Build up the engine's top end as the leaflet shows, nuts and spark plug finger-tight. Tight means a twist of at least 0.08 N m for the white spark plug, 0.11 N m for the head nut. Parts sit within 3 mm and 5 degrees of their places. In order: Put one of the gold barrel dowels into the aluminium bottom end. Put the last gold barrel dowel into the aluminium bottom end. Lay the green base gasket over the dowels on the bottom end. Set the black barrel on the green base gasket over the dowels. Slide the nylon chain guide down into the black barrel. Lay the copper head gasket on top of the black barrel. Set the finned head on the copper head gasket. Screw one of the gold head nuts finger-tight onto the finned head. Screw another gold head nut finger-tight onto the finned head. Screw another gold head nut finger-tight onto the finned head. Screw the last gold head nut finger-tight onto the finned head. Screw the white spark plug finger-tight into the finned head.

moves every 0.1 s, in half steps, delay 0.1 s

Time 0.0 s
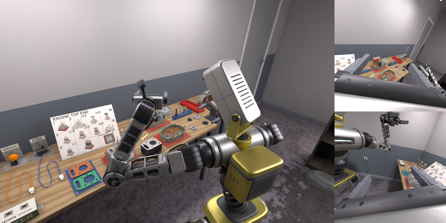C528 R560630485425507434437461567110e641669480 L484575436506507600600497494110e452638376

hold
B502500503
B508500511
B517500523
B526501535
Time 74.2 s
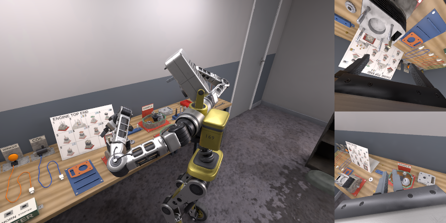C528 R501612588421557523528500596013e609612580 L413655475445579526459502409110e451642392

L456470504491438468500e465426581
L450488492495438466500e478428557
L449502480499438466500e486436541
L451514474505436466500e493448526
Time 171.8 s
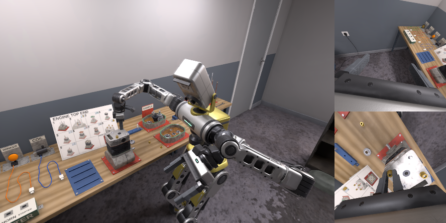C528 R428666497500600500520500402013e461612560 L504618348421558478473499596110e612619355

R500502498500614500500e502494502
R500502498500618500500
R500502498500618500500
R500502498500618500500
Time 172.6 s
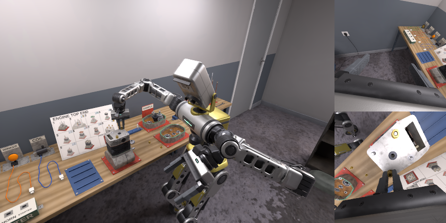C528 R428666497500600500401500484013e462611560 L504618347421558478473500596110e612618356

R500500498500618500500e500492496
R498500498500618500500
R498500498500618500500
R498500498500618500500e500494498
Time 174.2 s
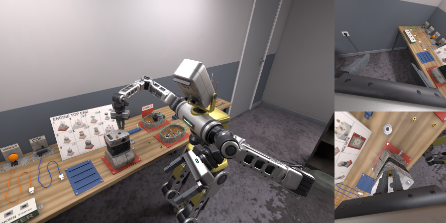C528 R428666496500600500599500484013e462607560 L504618347421558478473499596110e612618356

R500500498500504500500
hold
hold
R500500500500498500510
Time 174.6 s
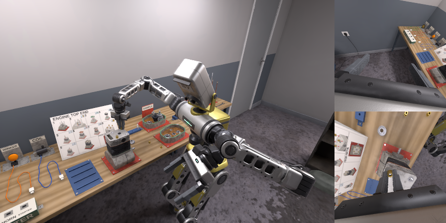C528 R428666496500600500596500472013e462606560 L504618348421558478473500596110e612618356

hold
hold
hold
R500500500500492500500
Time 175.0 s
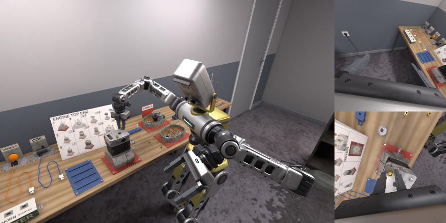C528 R428666496500600500596500473023e462607560 L504618347421558478473499596110e612618356

R500500500500452500500
R500500500500408500500
R500502500500388500500e500502500
R500502500500384500500
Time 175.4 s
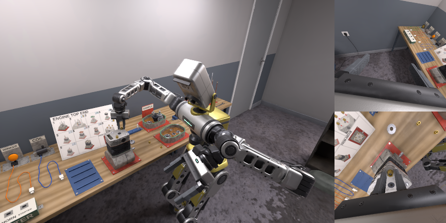C528 R428666496500600500598500518023e462607560 L504618347421558478473499596110e612618356

R500498500500382500500
R500500502500382500500
R500500500500382500500e500502502
R500500500500382500500
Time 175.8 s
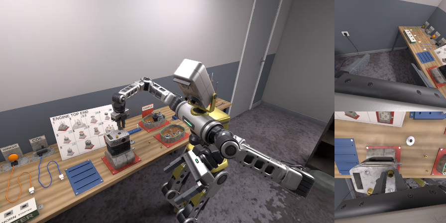C528 R428666496500600500550500586023e462609560 L504618347421558478473499596110e612619356

R500500500500380500500
R500502500500382500500
R500500500500382500500e500502500
R500500500500382500500
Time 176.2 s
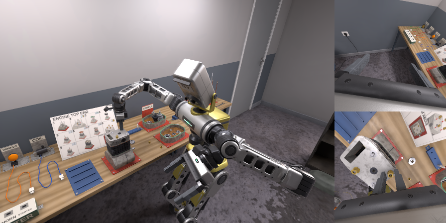C528 R428666496501600500466500594023e461610560 L504618347421558478473499596110e612618356

R500500500498382500500
R500500500498382500500e500504502
R500500500500382500500
R500500500500382502500
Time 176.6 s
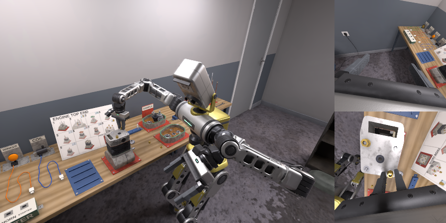C528 R428666496501600500406501534023e462611560 L504618347421558478473499596110e612619356

R500500500500382500500e502502504
R500500500500382500500
R500500500500382500500
R500500500500382500500
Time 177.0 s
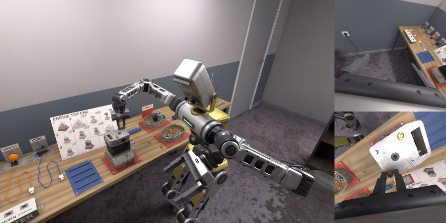C528 R428666496500600500413500450023e461611560 L504618347421558478473499596110e612619356

R500500500500382500500e500500500
R500500500500382500500
R500500500500380500500
R500500500500388500500
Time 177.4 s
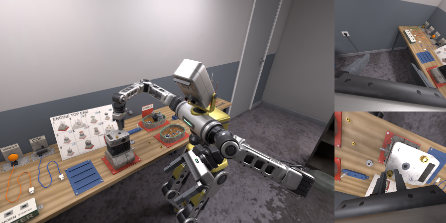C528 R428666496500600500482500402023e461612560 L504618347421558478473499596110e612619356

R500500500500430500500
R500500500
R500500500500496500500
hold
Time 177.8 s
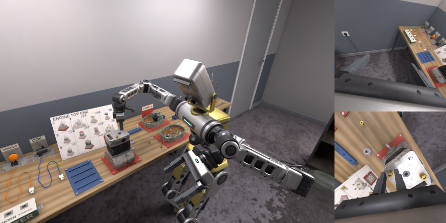C528 R428666496500600500524500403023e461613560 L504618347421558478473499596110e612619356

hold
R500500500500502500477
Re502492500
hold
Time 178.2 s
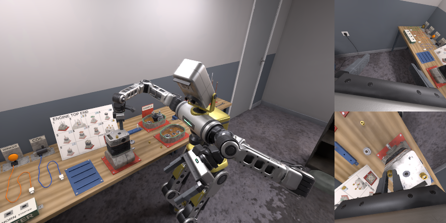C528 R428666497500600500524500403013e461613560 L504618348421558478473499596110e612619356

hold
R500500498500508500500
R500500500500548500500
R500500500500592500500
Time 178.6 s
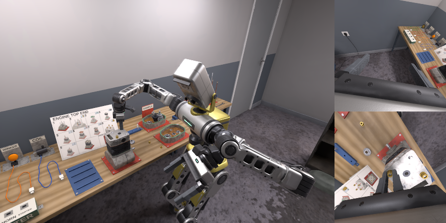C528 R428666497500600500518500402013e461612560 L504618348421558478473500596110e612619356

R500500500500614500500
R500500500500616500500e500494498
R500500498500618500500
R500500498500618500500
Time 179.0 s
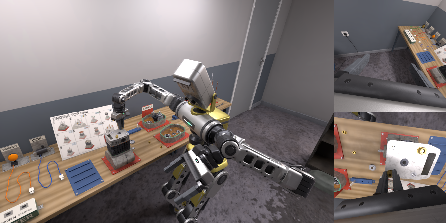C528 R428666497500600500440500420013e461612560 L504618347421558478473499596110e612619356

R500500498500618500500e500494498
R500500498500618500500
R500500498500618500500
R500500498500618500500e502492500
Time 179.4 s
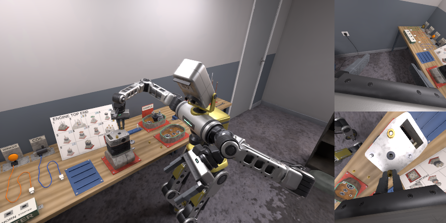C528 R428666497500600500400500494013e461611560 L504618348421558478473499596110e612619356

R500500498500618500500
R500500498500618500500
R500500498500618500500
R500500498500618500500e502492500
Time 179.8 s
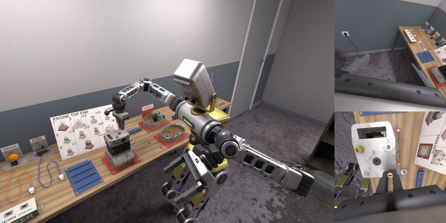C528 R428666497501600500431500573013e462610560 L504618348421558478473500596110e612619356

R500500498500618500500
R500500498500618500500
R500500498500618500500
R500500498500618500500e500492496
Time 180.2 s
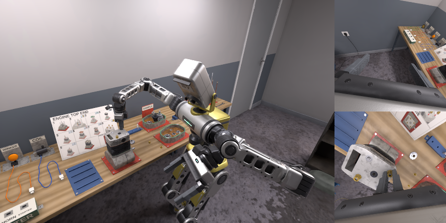C528 R428666497500600500511500599013e462609560 L504618348421558478473499596110e612618356

R498500498500618500500
R498500498500618500500
R500500500500618500500e500492496
R500500500500618500500
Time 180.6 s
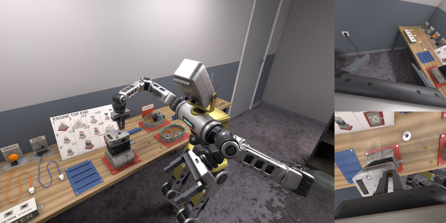C528 R428666496500600500583500555013e462608560 L504618347421558478473500596110e612619356

R500500500500618498500
R500500500500612498500
R500500500500570500500
R500500500500526500500
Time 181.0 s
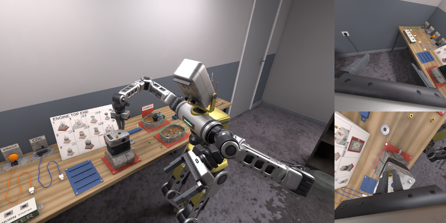C528 R428666496500600500597500477013e462607560 L504618347421558478473499596110e612619356

hold
hold
R500500500500500500510
hold
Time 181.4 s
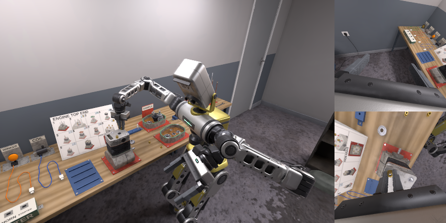C528 R428666496500600500596500473013e462607560 L504618347421558478473499596110e612618356

hold
hold
R500500500500492500500e500492496
R500500500500452500500
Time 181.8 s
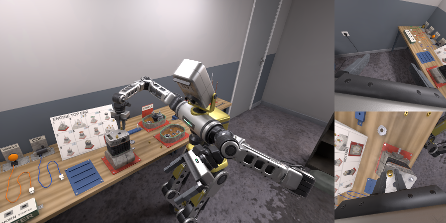C528 R428666496500600500596500473023e462607560 L504618347421558478473499596110e612618356

R500500500500408500500
R500500500500386500500
R500500500500382500500e500504502
R500500500500382500500
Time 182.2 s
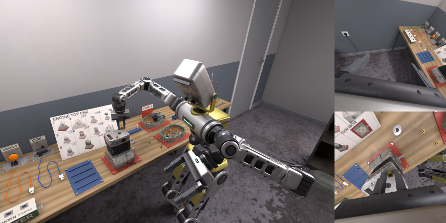C528 R428666496500600500592500539023e462608560 L504618347421558478473499596110e612618356

R500500500500382500500
R500500500500382500500e500504502
R500500500500382500500
R500500500500382500500
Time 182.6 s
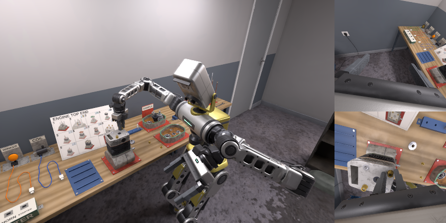C528 R428666496501600500530500595023e462609560 L504618347421558478473499596110e612619356

R500500500500382500500e500504502
R500500500498382500500
R500500500498380500500
R500500502500382500500e502502504
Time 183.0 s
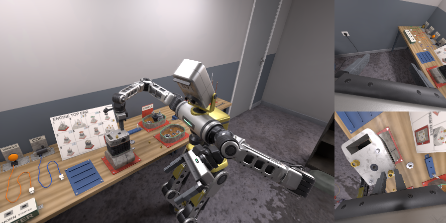C528 R428666496501600500446501584023e462610560 L504618347421558478473499596110e612619356

R500500500500382502500
R500500498500382500500
R500502500500382500500
R498500500500382500500e500500500
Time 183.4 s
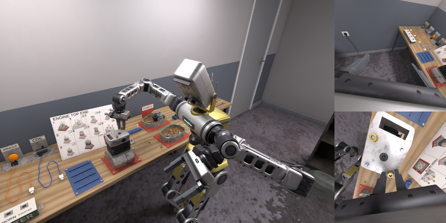C528 R428666496500600500401500513023e461611560 L504618347421558478473499596110e612619356

R500500500500382500500
R500498500500382500500
R500500500500382500500
R500500500500382500500e500500500
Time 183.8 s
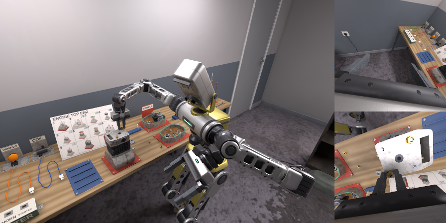C528 R428666496500600500426500432023e461612560 L504618347421558478473499596110e612619356

R500500500500382500500
R500500500500380500500
R500502500500390500500
R500500500500430500500
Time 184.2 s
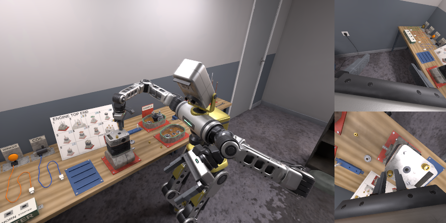C528 R428666496500600500504500400023e461613560 L504618347421558478473499596110e612619356

hold
R500500500500496500500
hold
R500500500500500500477
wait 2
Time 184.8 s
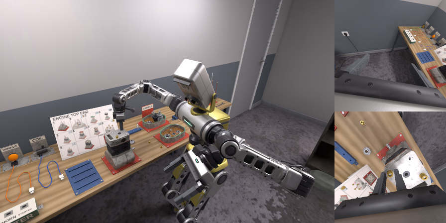C528 R428666496500600500525500403023e461613560 L504618347421558478473499596110e612619356

hold
hold
hold
R500500500500508500500e502492500
R500500500500548500500e502492500
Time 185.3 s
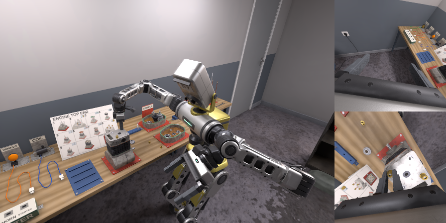C528 R428666497500600500525500403013e461613560 L504618347421558478473499596110e612619356

R500500500500592500500
R500500500500614500500
R500500500500618500500e500494498
R500500500500618500500
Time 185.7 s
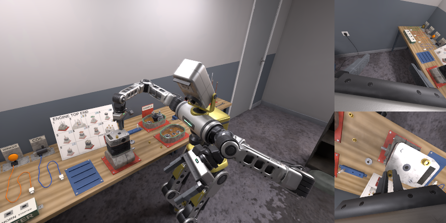C528 R428666497500600500470500405013e461613560 L504618347421558478473499596110e612619356

R500500500500618500500
R500500498500618500500
R500500498500618500500e502492500
R500500498500618500500
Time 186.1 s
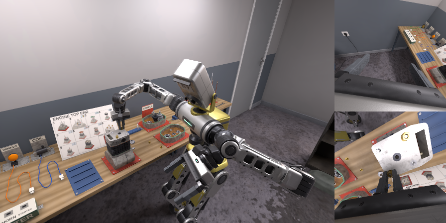C528 R428666497500600500408500462013e461612560 L504618347421558478473499596110e612619356

R500500500500618500500
R500500500500618500500e500494498
R500500498500618500500
R500500498500618500500
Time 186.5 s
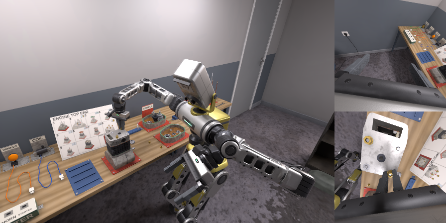C528 R428666497500600500411500546013e462611560 L504618347421558478473499596110e612619356

R500500500500618500500
R500500500500618500500e502492500
R500500500500618500500
R500500500500618500500
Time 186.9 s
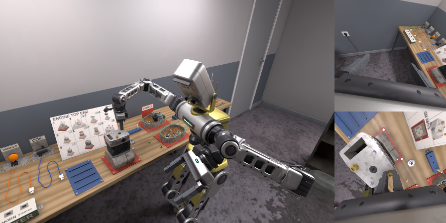C528 R428666497500600500478500598013e462610560 L504618347421558478473499596110e612618356

R500500500500618500500e500494496
R500500500500618500500
R500500500500620500500
R500500500500620500500e500492496
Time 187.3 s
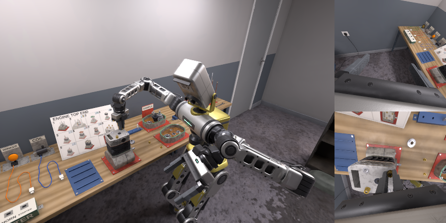C528 R428666497500600500561500580013e462609560 L504619347421558478473499596110e612619356

R500500500500618500500
R500500500500618500500
R500500500500610500500
R500500500500570500500
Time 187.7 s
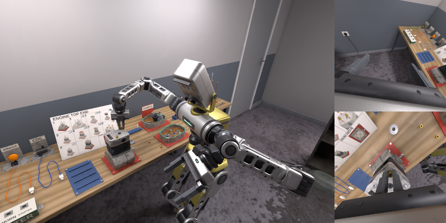C528 R428666497500600500600500504013e462608560 L504618347421558478473499596110e612619356

hold
R500500500500504500500
hold
R500500500500500500510
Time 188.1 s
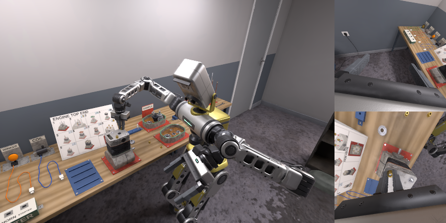C528 R428666497500600500596500473013e462608560 L504618347421558478473499596110e612619356

hold
hold
hold
R500500500500492500500e500492496
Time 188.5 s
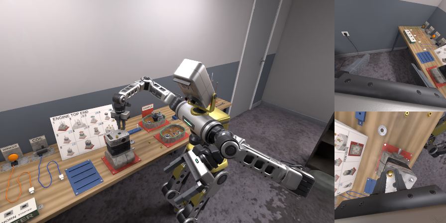C528 R428666496500600500596500473023e462608560 L504618347421558478473499596110e612619356

R500500500500454500500
R500500498500412500500
R500500500500390500500
R500500500500386500500
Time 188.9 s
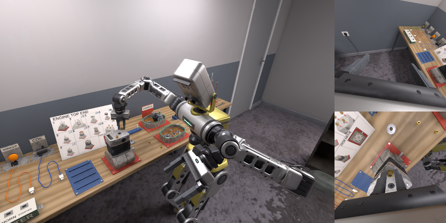C528 R428666496500600500599500517023e462607560 L504618347421558478473499596110e612619356

R500500500500388500500e500500500
R500500500500388500500
R500498500500386500500
R500500502500386500500
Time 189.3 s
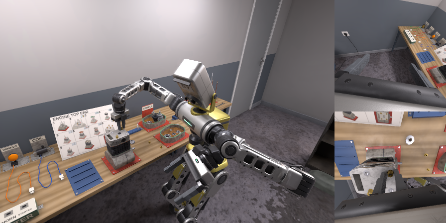C528 R428666496500600500554500584023e462608560 L504618347421558478473499596110e612619356

R498500500500386500500e500502502
R500500500500386500500
R500500498500386500500
R500502500500388500500
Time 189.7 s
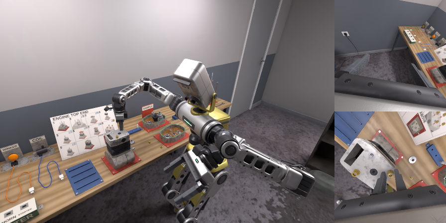C528 R428666496500600500473500596023e462609560 L504618347421558478473499596110e612618356

R500500500498388500500e502502502
R500500500498386500500
R500500500500386500500
R500500500500386500500
